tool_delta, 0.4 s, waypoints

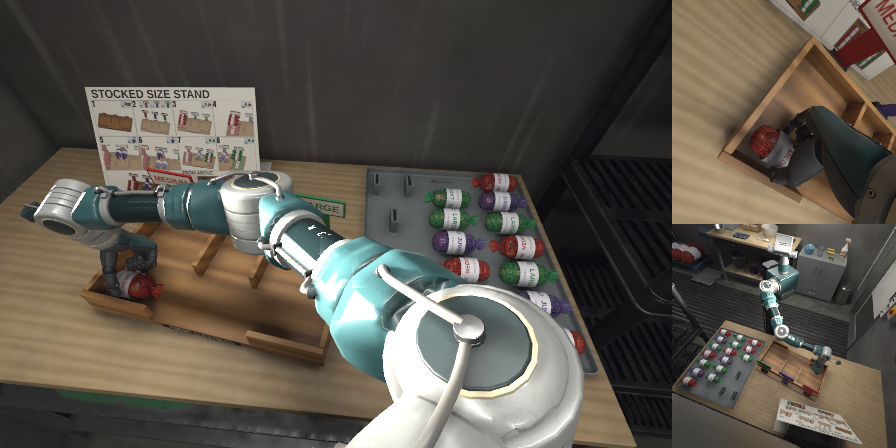R -427 596 373, -8 89 -45, 19 46 87, 39, tips 15 10 125, 14 83 125, 6 44 69, -10 42 60, -22 40 55. Base. Head -55 48. Camera 1472, 0 75 67, 100 0 0

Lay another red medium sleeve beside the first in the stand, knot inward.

R472508442497491482502t500499500i500501500m500500505r500498504l501499504 B500500500 E500500
